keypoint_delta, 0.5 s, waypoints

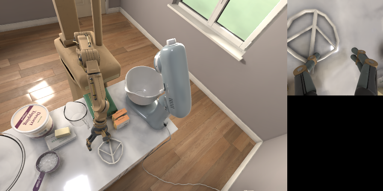R -84 780 210, -1 87 -50, -86 -26 -44, 75, tips 0 -45 122, 10 45 123, -10 45 123. Camera 1707, 15 81 56, 98 -19 0

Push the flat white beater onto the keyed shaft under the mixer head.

R513495505497501498484499506t500498500i500500500m500500500
